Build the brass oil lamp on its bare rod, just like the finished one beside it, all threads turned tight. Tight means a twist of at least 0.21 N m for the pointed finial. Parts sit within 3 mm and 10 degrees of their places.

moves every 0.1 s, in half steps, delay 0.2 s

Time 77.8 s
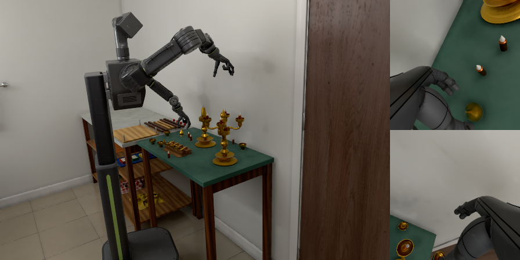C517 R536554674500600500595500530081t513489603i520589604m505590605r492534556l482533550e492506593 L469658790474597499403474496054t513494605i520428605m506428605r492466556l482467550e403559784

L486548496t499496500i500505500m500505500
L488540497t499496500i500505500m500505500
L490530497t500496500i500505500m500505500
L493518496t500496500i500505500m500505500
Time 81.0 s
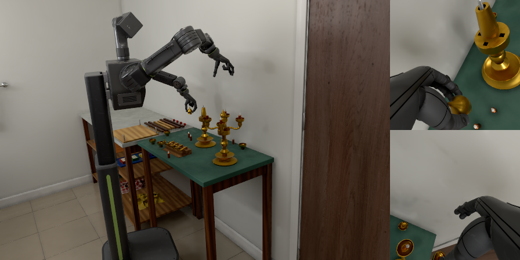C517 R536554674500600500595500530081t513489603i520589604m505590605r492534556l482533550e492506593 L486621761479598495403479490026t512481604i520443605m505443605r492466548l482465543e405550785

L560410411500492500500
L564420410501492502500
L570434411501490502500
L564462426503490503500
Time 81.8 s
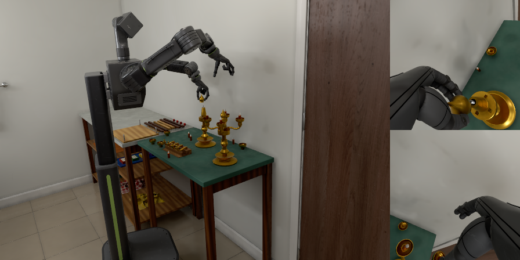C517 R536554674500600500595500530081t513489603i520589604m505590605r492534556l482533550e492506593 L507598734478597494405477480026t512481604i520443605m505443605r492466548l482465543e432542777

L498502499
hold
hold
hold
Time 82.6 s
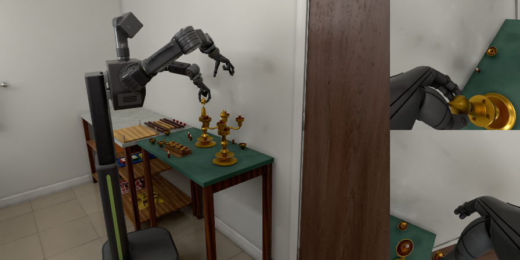C517 R536554674500600500595500530081t513489603i520589604m505590605r492534556l482533550e492506593 L509601733478597494405477479026t512481604i520443605m505443605r492466548l482465543e434544775

hold
hold
L496504499501500496500
L494508498500500494500
L494512498
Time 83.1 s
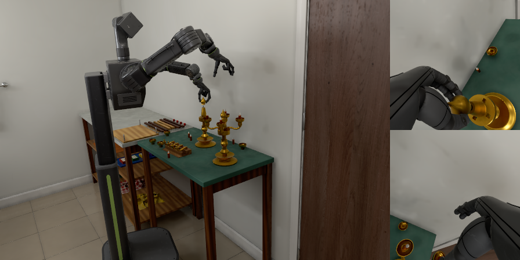C517 R536554674500600500595500530081t513489603i520589604m505590605r492534556l482533550e492506593 L508601733478597494405477479026t512481604i520443605m505443605r492466548l482465543e434544776

L496514499
L499516498501500498500
L499514498
L499510498
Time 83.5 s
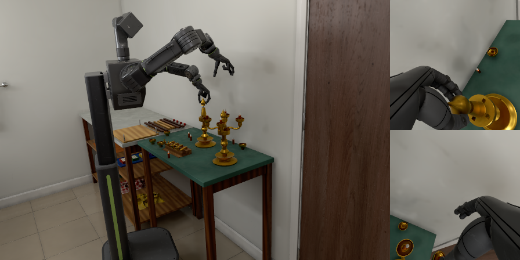C517 R536554674500600500595500530081t513489603i520589604m505590605r492534556l482533550e492506593 L508603733481598494404480479026t512481604i520443605m505443605r492466548l482465543e433545776

hold
hold
L498500499500512500500e504492499
L499500498500528500500
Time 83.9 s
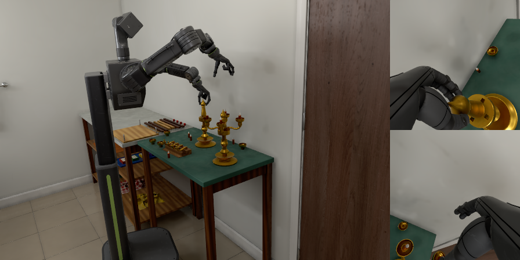C517 R536554674500600500595500530081t513489603i520589604m505590605r492534556l482533550e492506593 L508605733481598494404480479025t512481604i520443605m505443605r492466548l482465543e433546776

L497500497500566500500
L497500495500600500500
L497500495500624500500
L495500495500636500500
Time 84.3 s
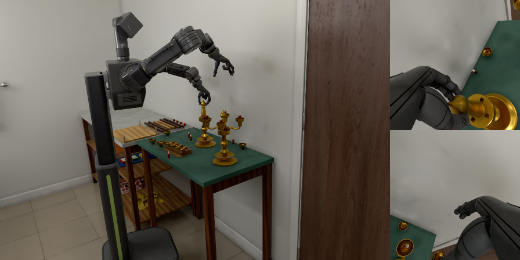C517 R536554674500600500595500530081t513489603i520589604m505590605r492534556l482533550e492506593 L508605733480598497402480493025t513481604i520443605m505443605r492466548l482465543e432545777

L495500495498640499500
L495500495498640499500
L493500496498640499500e543518472
L493500496498638499500e553508465
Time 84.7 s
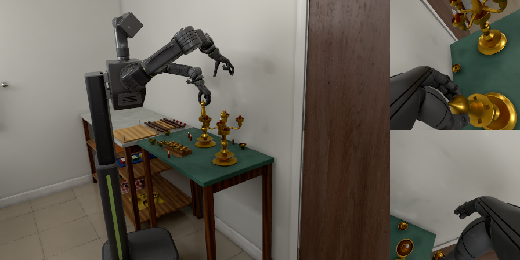C517 R536554674500600500595500530081t513489603i520589604m505590605r492534556l482533550e492506593 L508605733483598512423479560025t513481604i520442605m505443605r492466548l482465543e433547776

L493500496498620499500e556488463
L495500496498596499500e546478467
L494498498500560500500
L496498499
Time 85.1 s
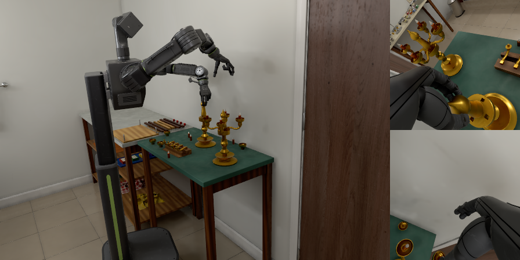C517 R536554674500600500595500530081t513489603i520589604m505590605r492534556l482533550e492506593 L508605733496598520487480597025t513481604i520443605m505443605r492466548l482465543e440549772

L496498499500512500500t501482495i499512497m500507498r500499499l500499499
hold
hold
hold
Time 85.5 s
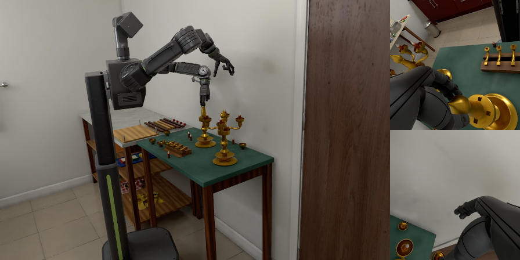C517 R536554674500600500595500530081t513489603i520589604m505590605r492534556l482533550e492505593 L508605733501598520512480597025t513481604i520443605m505443605r492465547l482465543e444546769

L498500499502494501500t501491498i499506498m500504499
L498500499502484501500t501500500i499500500m500501500e502490501
L498500499504460499500t500501500i500499500m500499500
L500500500507434498500t500501500i500498500m500498500
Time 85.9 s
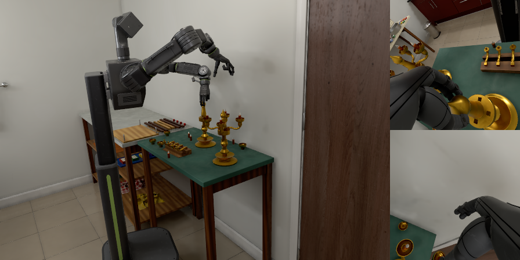C517 R536554674500600500595500530081t513489603i520589604m505590605r492534556l482533550e492505593 L508605733501598520512480597026t512481604i520443606m505443605r492465547l481464542e444546769

L500498500511402499500t501502500i500498500m500498500e469472521
L502496501513378499500t501502500i500497500m500497500
L502496499514364502500t501503500i500494500m500495500r500500501l500500502
L502498499514358504500t500502500i499494499m500495499r500501505l500502504e497450497
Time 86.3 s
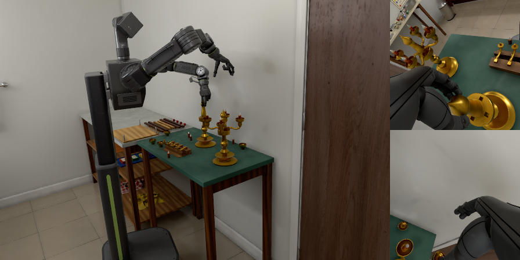C517 R536554674500600500595500530081t513489603i520589604m505590605r492534556l482533550e492506593 L508606733494597523481476595030t512483604i520441606m505441605r492465547l481464542e440543772

L504498499513356506500t500501500r500501504l501502505
L504498501510354509500i499500500m500499500l500501503
L503498503509354511500i500501500r500501504
L503498505507354512500l500500501e533474470
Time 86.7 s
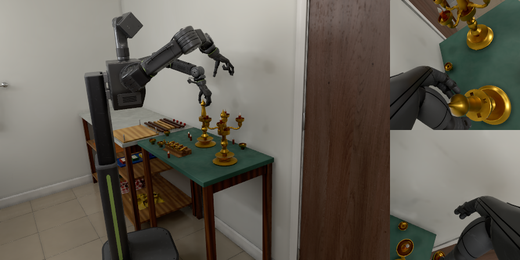C517 R536554674500600500595500530081t513489603i520589604m505590605r492534556l482533550e492506593 L508605733474595519421468552039t513486604i520434605m505435605r492466550l482466546e438535772

L502500507505354514500i500501500r500500504
L500498508500354515500l501501503e537478464
L496500507499354512500e531484469
L494498507498354506500l500500501e523484475
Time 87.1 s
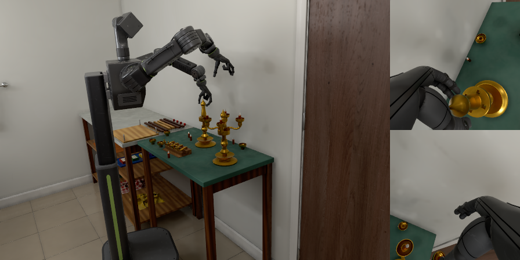C517 R536554674500600500595500530081t513489603i520589604m505590605r492534556l482533550e492506593 L508605733461592495411461476038t513486604i520435605m505435605r492467554l482466548e443531768

L490498506499354502500e518486480
L491498504500356500500e517476476
L489498503500356500500e516480478
L489498501502360501500e514486481
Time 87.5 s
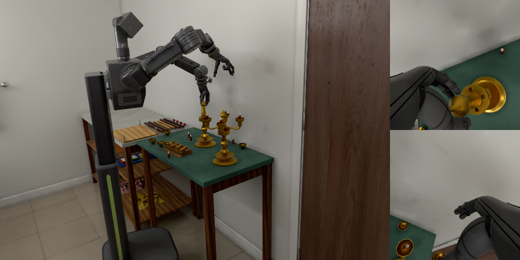C517 R536554674500600500595500530081t513489603i520589604m505590605r492534556l482533550e492506593 L508605734474590464460456419038t513486604i520436605m505435605r492466556l482467550e447528764

L490498499501378502500l501501501e509496488
L490498497502404501500e508500492
L492498498500440500500e505500495
L496498499500470500500
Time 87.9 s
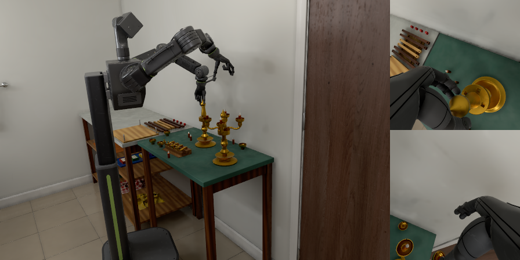C517 R536554674500600500595500530081t513489603i520589604m505590605r492534556l482533550e492506593 L508605734507590456530456415038t513486604i520436605m505435605r492466556l482467550e448525761

hold
hold
hold
Lt500497500i500502500m500503500
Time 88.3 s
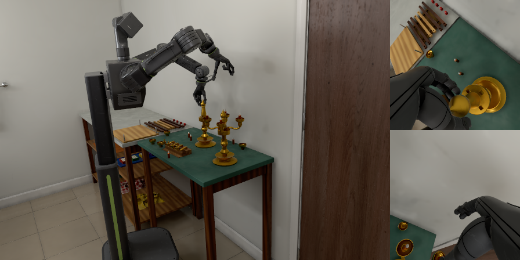C517 R536554674500600500595500530081t513489603i520589604m505590605r492534556l482533550e492506593 L508605734518590460551456426038t513486604i520436605m505435605r492466556l483468550e449524761

L496500499500502500500t500495500i500504500m500505500
L496500499500504500500i500504500
L498498499500506500500t500496500i500504500m500505500
L498498499500508500500t500499500i501500500m500501500
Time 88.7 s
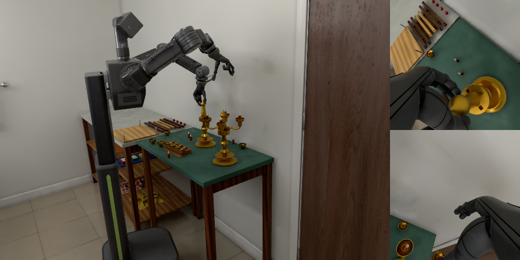C517 R536554674500600500595500530081t513489603i520589604m505590605r492534556l482533550e492506593 L508605734518590460551456426032t513483604i520438605m505438605r492466556l483468550e449524761

L500498500500516500500t500493499i500503500m500503499r500500499l500499499
L501498498500536500500t501486497i499506499m500506498r500500497l500500498
L502498499500562500500t501482495i499509498m500508497
L504500499500594500500l501500498e499504502
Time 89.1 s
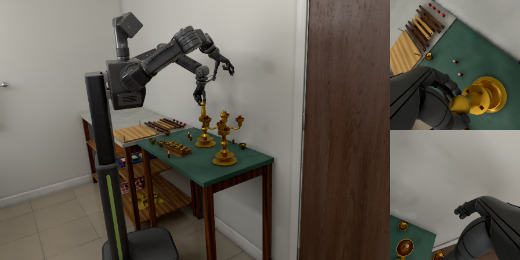C517 R536554674500600500595500530081t513489603i520589604m505590605r492534556l482533550e492506593 L507605734515590459546456423030t513482605i520439605m505440605r492466555l482467550e449524761

L506500500500618500500t501483496i499511498m500510497r500500498l501500498
L507500498501632498500r500500498
L507500496501638498500i499510498r500500498l500500498e494508509
L506500493500642500500t501482495m500508498r500500498l500500498
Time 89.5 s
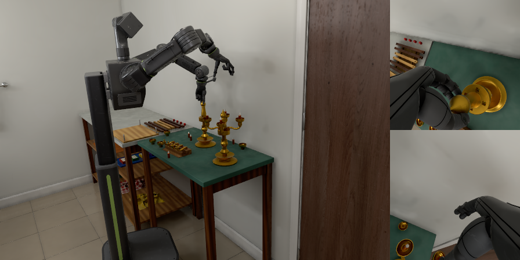C517 R536554674500600500595500530081t513489603i520589604m505590605r492534556l482533550e492506593 L508605734496590456509456410028t513480604i520440605m505440605r492466553l483467548e448525762

L505498491500642500500e494508509
L503500488500642500500r500500498l500500498e493512511
L501498488500642500500e493512511
L499500489500642500500e492518512
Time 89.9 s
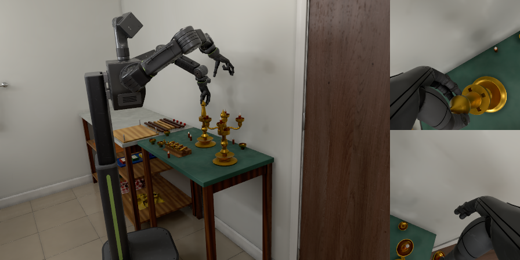C517 R536554674500600500595500530081t513489603i520589604m505590605r492534556l482533550e492506593 L508605733463590476435456438028t513481604i520440605m504441605r492466550l483467545e447526763

L497500489500642500500r499499499l500499499e492520512
L495500488500642500500e492522512
L492500490500642500500e495526511
L492498492500642500500e495528511
